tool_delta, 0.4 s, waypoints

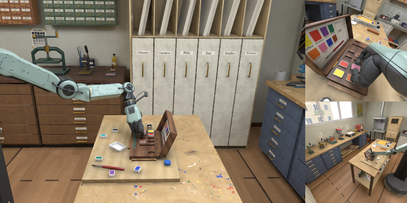R -46 657 1251, 31 95 1, 3 0 -100, 7, tips 22 37 129, 24 72 131, 8 54 76, -13 51 68. Base. Camera 713, 0 35 94, 100 -1 0

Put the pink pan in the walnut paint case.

R499500504499503501493t500506498i501495498m500500500r500499501 B499500500
